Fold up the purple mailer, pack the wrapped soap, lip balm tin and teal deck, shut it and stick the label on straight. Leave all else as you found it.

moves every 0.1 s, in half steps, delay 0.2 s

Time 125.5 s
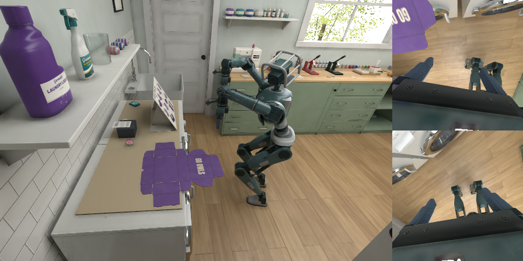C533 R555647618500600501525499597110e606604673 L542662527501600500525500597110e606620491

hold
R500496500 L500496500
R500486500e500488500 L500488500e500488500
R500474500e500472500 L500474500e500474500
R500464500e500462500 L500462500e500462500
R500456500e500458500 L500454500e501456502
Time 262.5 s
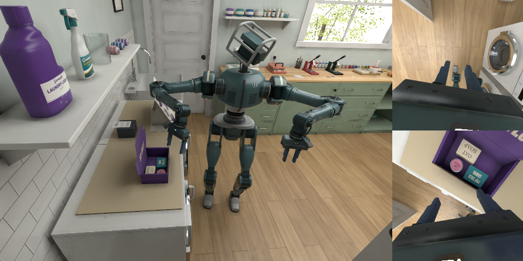C533 R480666465483597480417498556086e445612538 L620661441498599490401499511036e681607492

R513496498500488500500
hold
hold
hold
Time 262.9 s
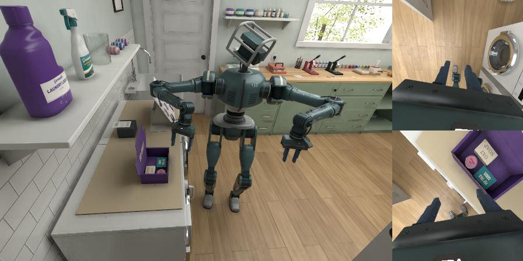C533 R484664464487597478410498543086e446611536 L620661441498599490401499511036e681607492

hold
B500501498
B502503493
B505506486
B508509478
B511512470
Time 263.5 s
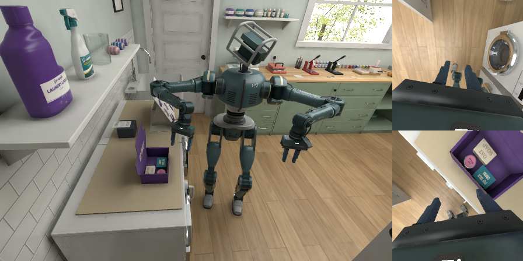C533 R483664465486597478411498545086e446611538 L618660440498599489401499513036e681607488

B514515463
B516518456
B518520450
B521522445
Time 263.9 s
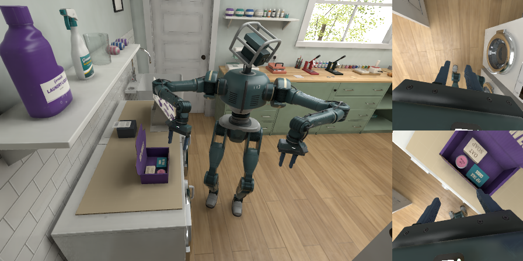C533 R478664469484597480416498555086e449611546 L609661429497599490403500524036e676607470

B523524439
B525526434
B527527430
B528529427
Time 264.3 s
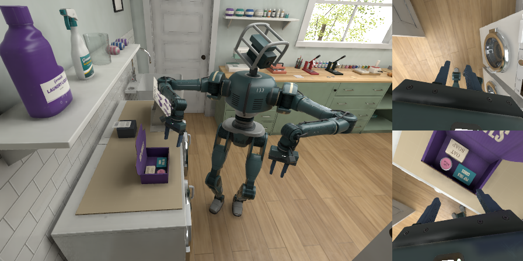C533 R470664478480597483428498569086e456611559 L591661414495599491409499542036e665607442

B529530424
B530531421
B531531419
B531531419
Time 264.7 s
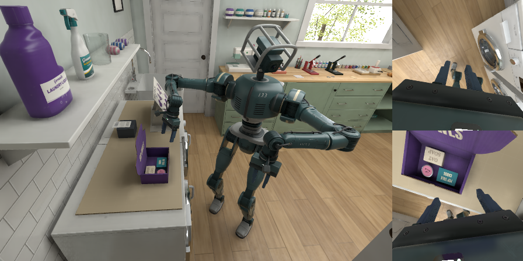C533 R462664491477597488446498584086e468611573 L565661400493599492421499562036e643607410

B531531419
B530531420
B530531421
B529530423
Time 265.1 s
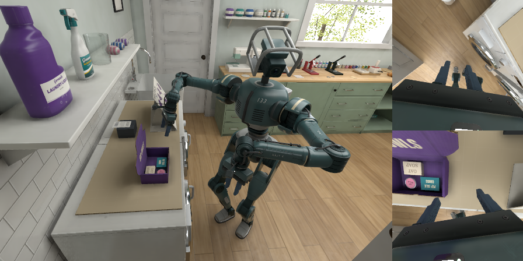C533 R457664506475597494469498595086e483611584 L534661393491599494439499580036e613607382

B528529426
B527527430
B525526434
B523524438
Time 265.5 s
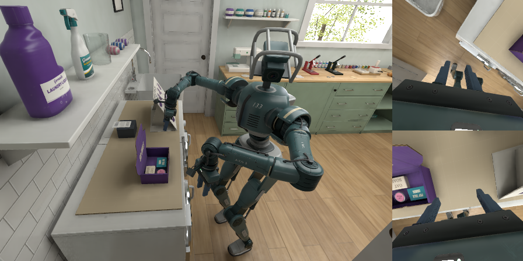C533 R456664521474597500492498600086e500611591 L505661393490599496459499591036e579607365

B521522444
B519520450
B516518456
B514515462
